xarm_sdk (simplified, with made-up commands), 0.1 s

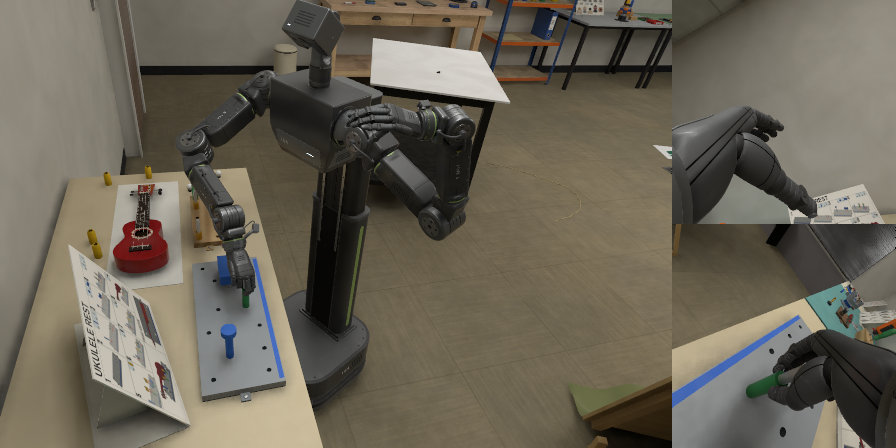R 457 162 910, 5 -1 -100, 27 96 1, 12, tips 13 27 105, 20 52 105, 6 51 106, -9 36 47, -18 35 43. L 312 383 1432, 56 -64 -53, -66 4 -75, 81, tips 13 10 103, 18 -89 104, 3 -90 105, -11 -90 102, -24 -88 86. Base. Camera 1039 948 1844, -62 -52 -58, -69 72 9
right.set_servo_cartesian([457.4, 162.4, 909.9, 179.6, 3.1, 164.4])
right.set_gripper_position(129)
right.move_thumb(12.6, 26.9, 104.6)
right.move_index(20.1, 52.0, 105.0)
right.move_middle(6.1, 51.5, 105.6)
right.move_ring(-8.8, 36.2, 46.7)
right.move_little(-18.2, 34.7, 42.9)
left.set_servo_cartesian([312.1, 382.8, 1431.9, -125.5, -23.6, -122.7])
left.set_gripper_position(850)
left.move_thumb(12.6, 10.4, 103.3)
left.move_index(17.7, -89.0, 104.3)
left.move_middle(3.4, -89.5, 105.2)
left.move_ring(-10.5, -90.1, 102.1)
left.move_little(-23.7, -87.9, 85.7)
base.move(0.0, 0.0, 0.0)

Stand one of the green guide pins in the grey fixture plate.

right.set_servo_cartesian([457.7, 162.5, 910.0, 179.7, 3.1, 164.4])
right.set_gripper_position(3)
right.move_thumb(12.6, 31.9, 103.6)
right.move_index(20.1, 50.0, 105.0)
right.move_middle(5.1, 47.5, 104.5)
right.move_ring(-9.0, 36.4, 46.4)
right.move_little(-17.6, 33.9, 43.8)
left.set_servo_cartesian([312.0, 382.7, 1432.0, -125.5, -23.7, -122.6])
base.move(0.2, 0.1, 0.0)
